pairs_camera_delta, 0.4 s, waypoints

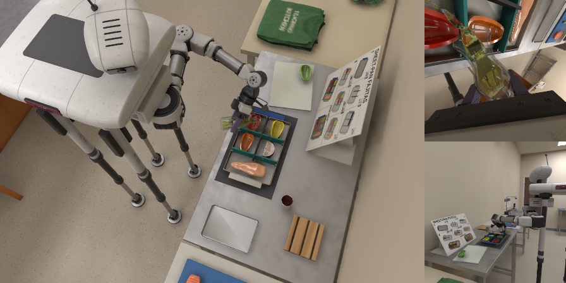R 86 -64 1431, -40 80 45, 6 51 -86, 53. Base. Camera 1361, -8 -44 -90

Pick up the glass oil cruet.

position x=-40 y=+47 z=-19 rotation rx=+1.1 ry=-2.7 rz=-1.4 grip=-10 | base forward=+0 left=+0 turn_left=+0.0
